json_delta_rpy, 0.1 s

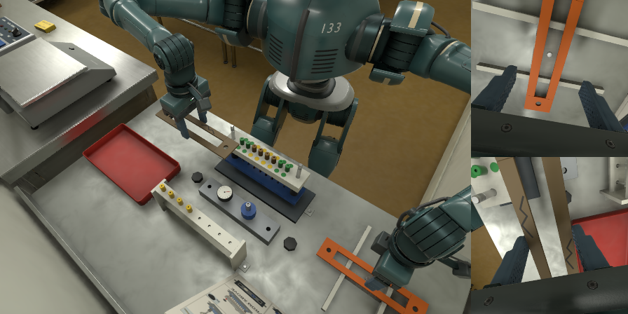R 388 -173 216, -1 0 -100, 98 -19 -1, 55. L 479 340 101, 1 -2 -100, 98 -19 1, 79. Base. Camera 741 172 730, -49 -32 -81, -47 88 -6

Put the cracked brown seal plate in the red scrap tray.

{"right": {"position": {"x": 6.6, "y": -22.7, "z": -0.7}, "grip": 0.41}}
